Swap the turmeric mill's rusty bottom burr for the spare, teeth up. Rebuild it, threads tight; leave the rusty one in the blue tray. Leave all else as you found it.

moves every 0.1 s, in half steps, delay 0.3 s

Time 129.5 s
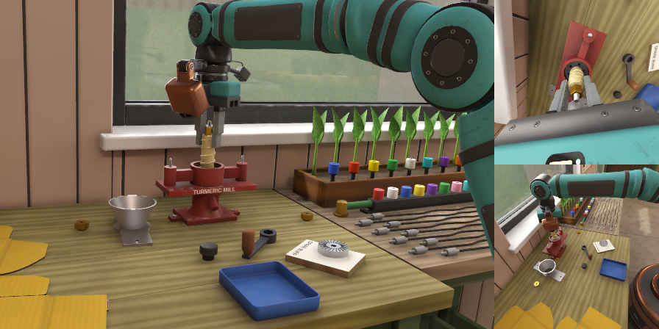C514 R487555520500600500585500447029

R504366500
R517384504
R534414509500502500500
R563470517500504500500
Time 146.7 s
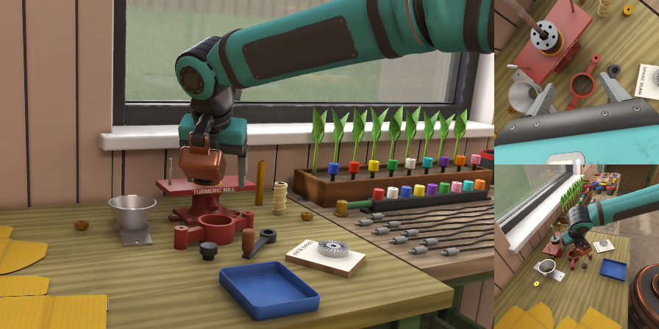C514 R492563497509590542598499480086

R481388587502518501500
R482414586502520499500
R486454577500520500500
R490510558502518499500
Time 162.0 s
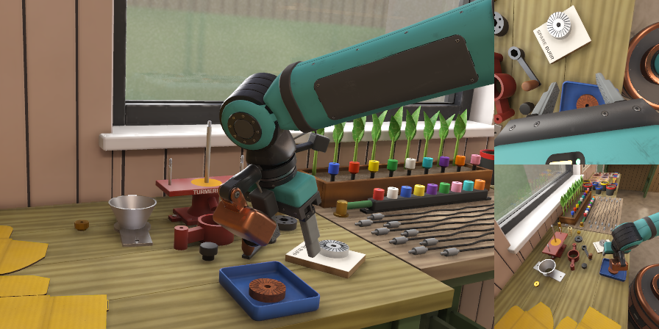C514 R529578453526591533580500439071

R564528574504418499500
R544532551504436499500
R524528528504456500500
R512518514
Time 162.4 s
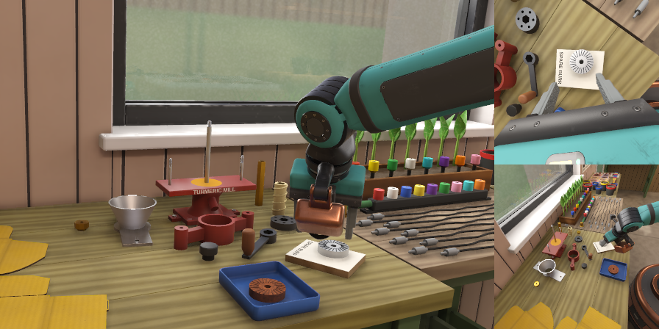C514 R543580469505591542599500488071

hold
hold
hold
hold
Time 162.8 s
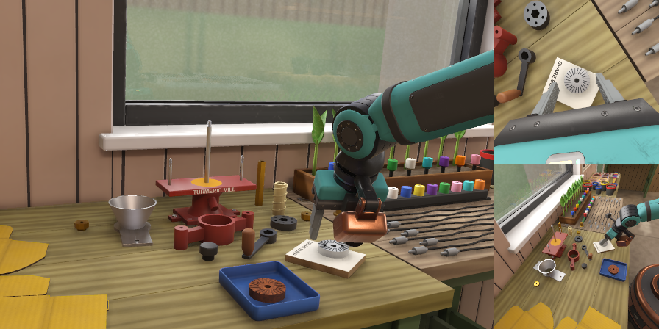C514 R547584474495590543599500512071

hold
hold
R500498498
R498500498
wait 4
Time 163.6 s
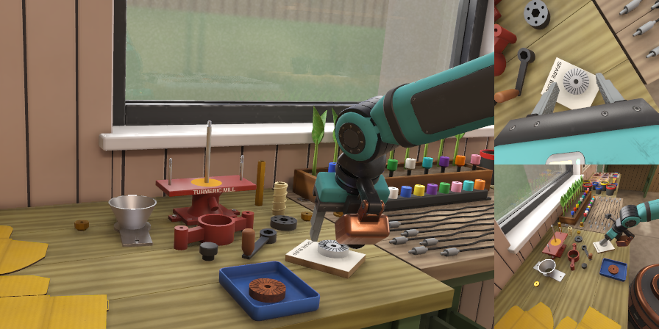C514 R547585474495590544599500513071

R500508498
R498520498
R498528498
R498528498
R500518498
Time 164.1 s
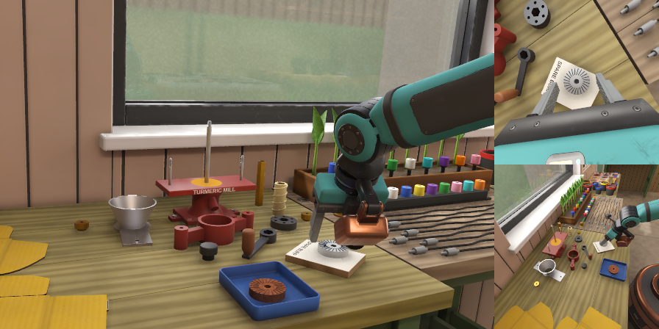C514 R547586474495590544599500512071

hold
hold
hold
hold
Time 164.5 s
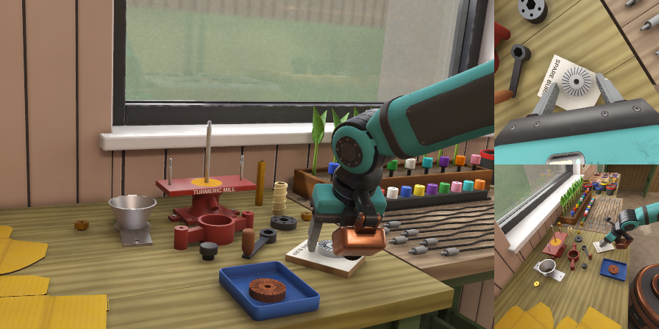C514 R546590474495590544599500512071

R500498498500500500460
R500498498500500500460
R500498498500500500460
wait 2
R502498498500500500460
R502498500500500500490
R502498500500500500490
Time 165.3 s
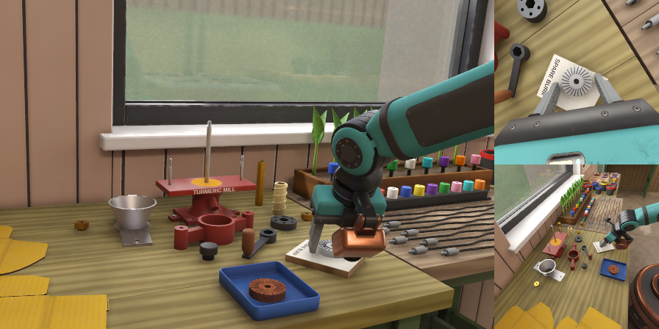C514 R546590474495590544599500512052

R500486500500500500490
R498464500500502500500
R487434510500506500500
R467408526500512500500
R445394542500518500500
R426392555500522500500
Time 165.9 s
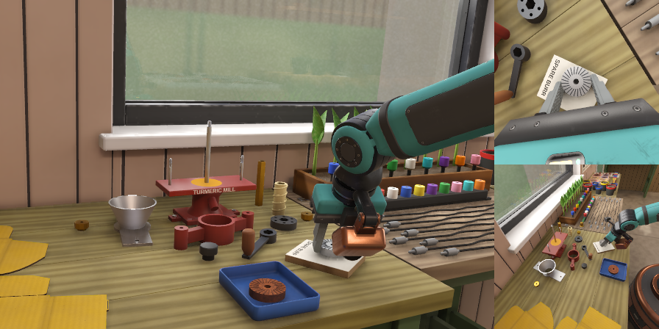C514 R546588474495590543599500512052

R415396564502522500500
R409400568502522502500
R407406571502520502500
R405410574500520502500
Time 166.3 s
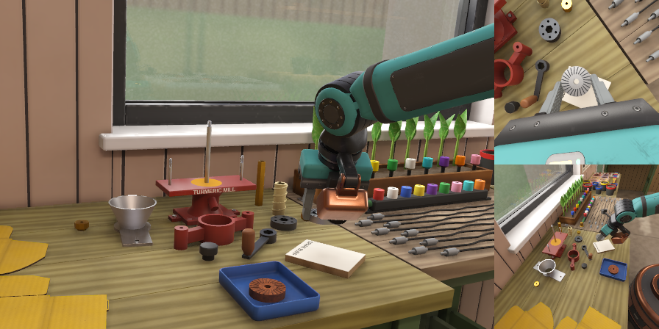C514 R538573481499590543600499503052

R403414574500520500500
R401416575502520500500
R399420576502522500500
R399422575502522500500
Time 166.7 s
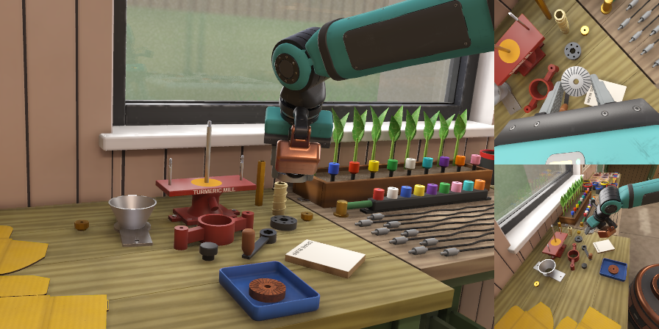C514 R523559492504590543600500492052

R399428579502522500500
R397432579502522502500
R400444577502524502500
R408458571502524501500
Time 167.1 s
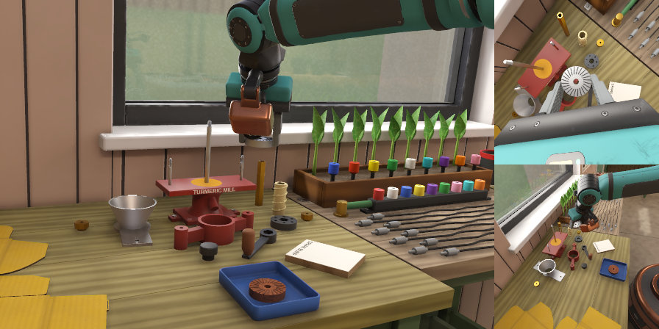C514 R507547504509590542598500480052

R425480557500522500500
R448500540500516500500
R472510523500512500500
hold
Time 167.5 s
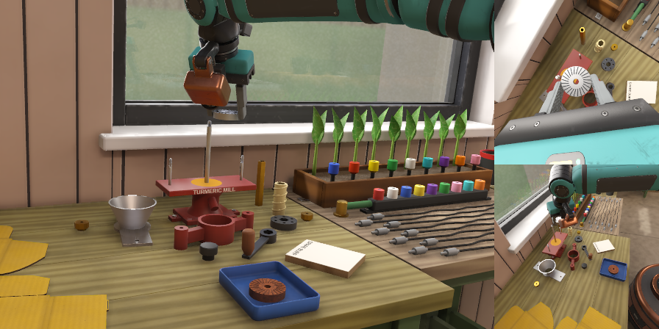C514 R492539516514590541595500468052

R499502503
hold
hold
hold
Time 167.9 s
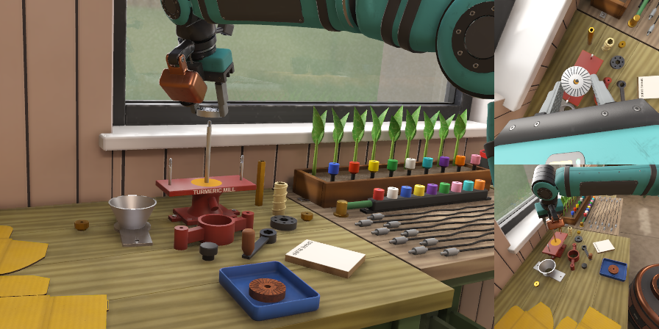C514 R486540520517590540592500461052

hold
R504496498
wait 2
R504504498
R504512498
R504520498
R504526498
R503544497
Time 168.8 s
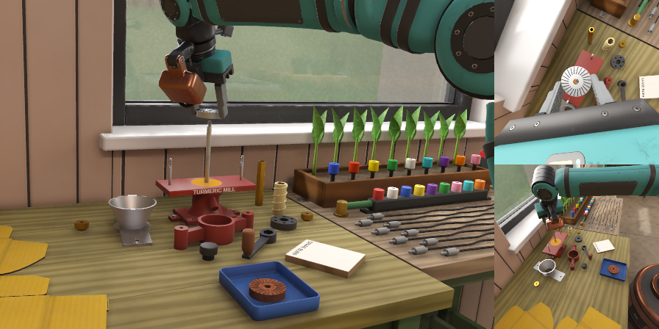C514 R487541520517590540592500461052

R503566497
R502592499
R502608499
R504614498
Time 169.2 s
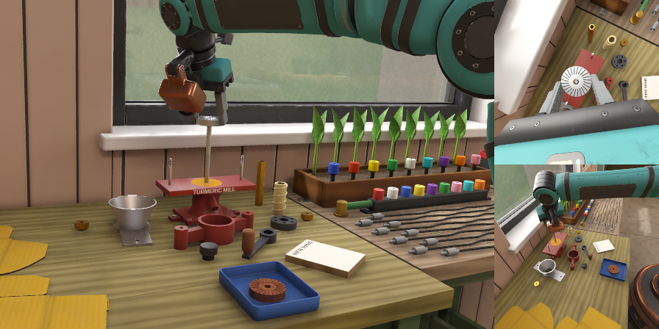C514 R487546520517590540592500461052

R504610498
R504592498
R503568497
R503540497
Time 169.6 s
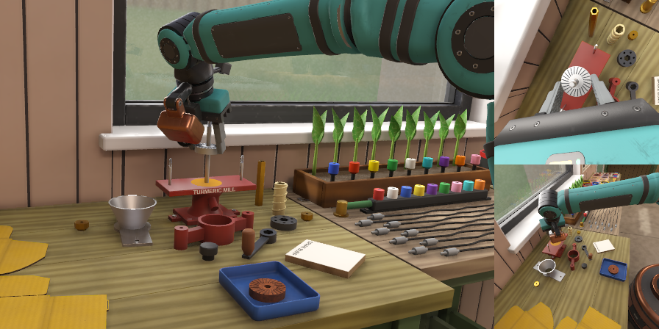C514 R487563520517590540592500461052

hold
hold
R502498499500500500500
hold
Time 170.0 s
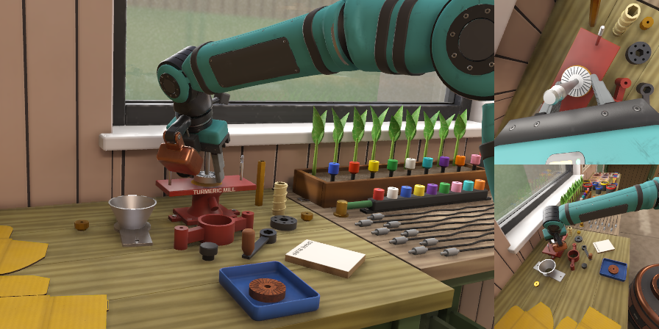C514 R487575520517590540592500461052

hold
R502500499500500500519
hold
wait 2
R504486498
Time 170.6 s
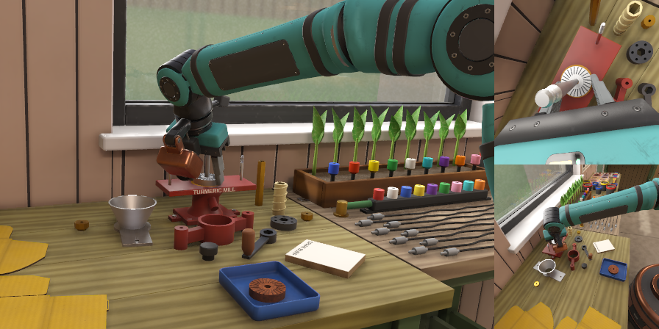C514 R487575520517590540592500461070

R504464498
R502434499
R502404499
R502384499
R502372499
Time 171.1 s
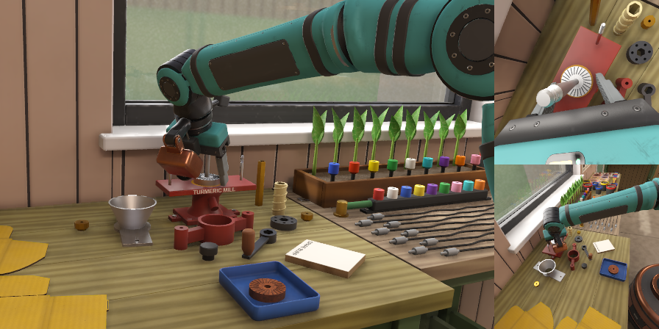C514 R487573520517590540592500461071

R504370498
R504372498
R515392509493496503500
R533424527483490507500
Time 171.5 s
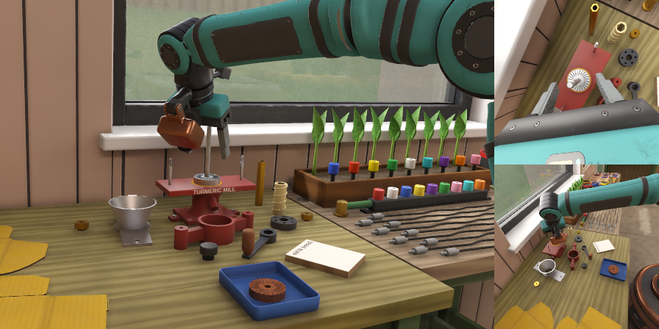C514 R487556520517590540592500462071

R556466551474484511500
R575508569470480512500
R587538578468480512500
R591558581468480511500
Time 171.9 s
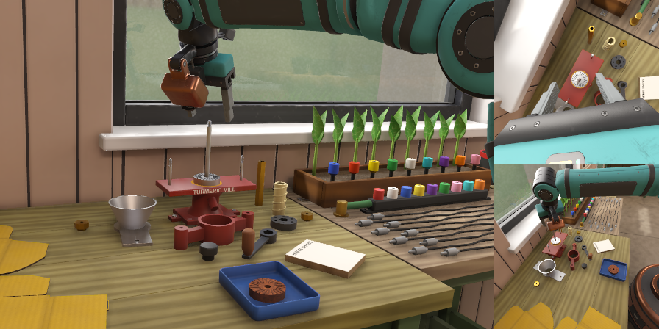C514 R489540522514592536593500464071

R589570577469480510500
R585580574469482507500
R576582565472482505500
R566582555474484504500
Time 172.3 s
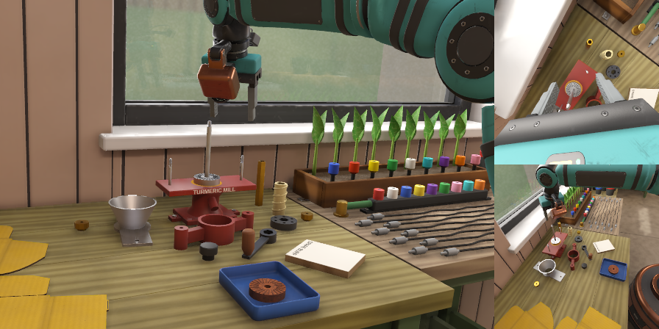C514 R501546534505598521597500474071

R549572539480488504500
R532558523484492503500
R516540512490494502500
hold
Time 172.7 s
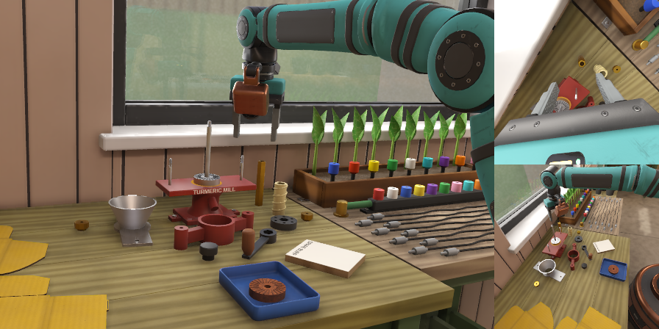C514 R513559544501600506599500484071

hold
hold
R502498498
hold
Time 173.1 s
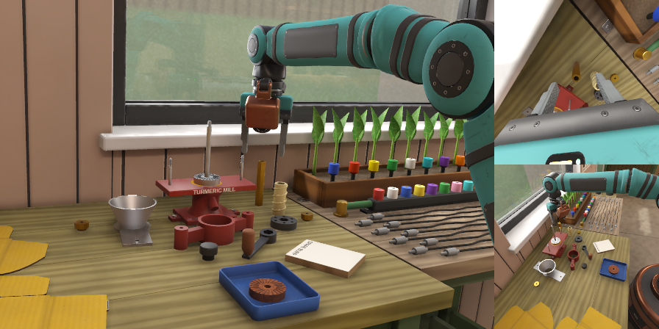C514 R516566547500600500599500487071

R502500498500500500465
R502512498
R502526500
R500542500
R502548500
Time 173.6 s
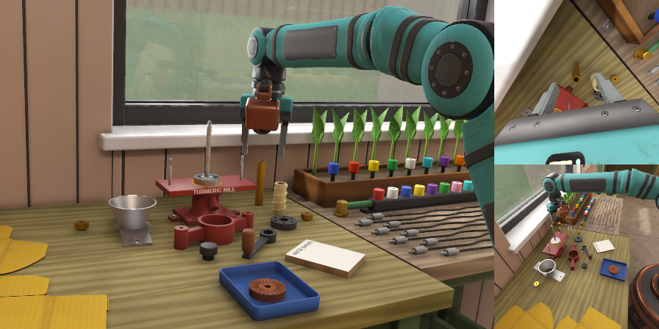C514 R516566547500600500599500487050

R502544498
R502534498
R502520498
hold
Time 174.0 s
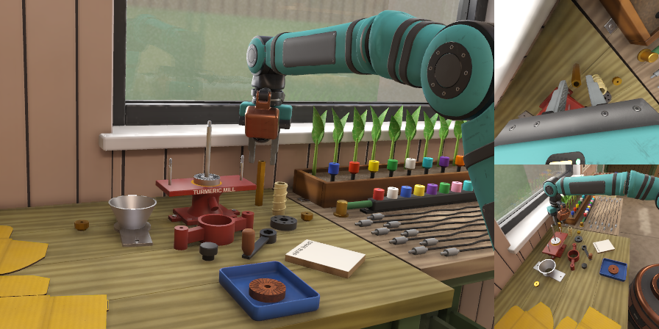C514 R516572547500600500599500487036

hold
hold
R502498498
hold
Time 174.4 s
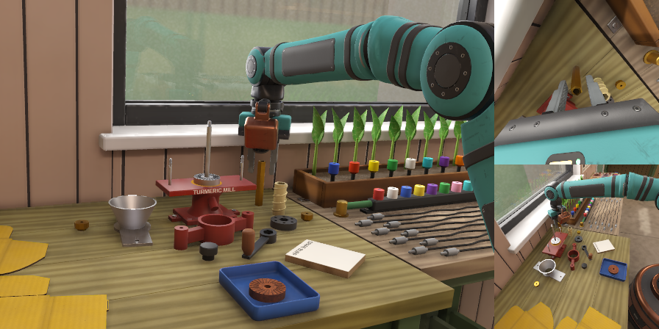C514 R516576547500600500599500487036

R502498498500498500464
hold
hold
hold
R500486498500502500500
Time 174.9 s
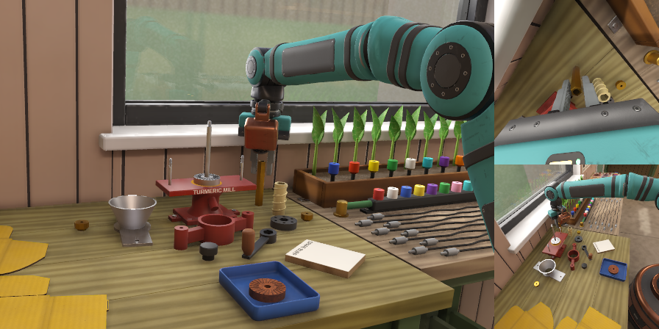C514 R516576547500600500599500488017

R500464498
R495432493500506502500
R486400486500510502500
R474378473500516500500
R462368463500518500500
